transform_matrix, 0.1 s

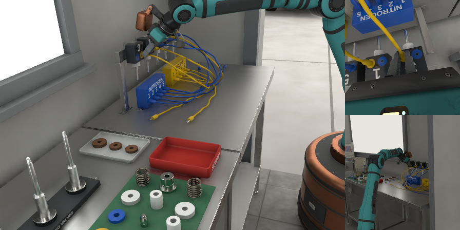R 834 574 1014, 66 11 -74, -16 99 0, 13. Camera 88 1572 1349, 49 -75 -44, -85 -52 -6
matrix: -0.731 -0.158 0.664 0.834 -0.116 0.987 0.108 0.574 -0.673 0.002 -0.740 1.014; gripper: 0.013

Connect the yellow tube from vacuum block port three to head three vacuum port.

matrix: -0.732 -0.159 0.663 0.832 -0.117 0.987 0.107 0.573 -0.672 0.001 -0.741 1.014; gripper: 0.023
